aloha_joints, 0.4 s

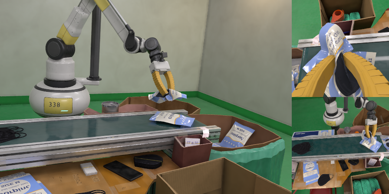R joints -59 32 138 -27 61 -135, 457 508 257, 59 21 -78, 35 -94 1, 14. Torso joints 21. Camera 1680 112 542, -95 22 -23, 21 97 8
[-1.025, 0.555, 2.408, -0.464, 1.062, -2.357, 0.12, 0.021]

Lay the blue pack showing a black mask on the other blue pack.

[-1.067, 0.688, 2.506, -0.473, 1.064, -2.333, 0.11, 0.021]
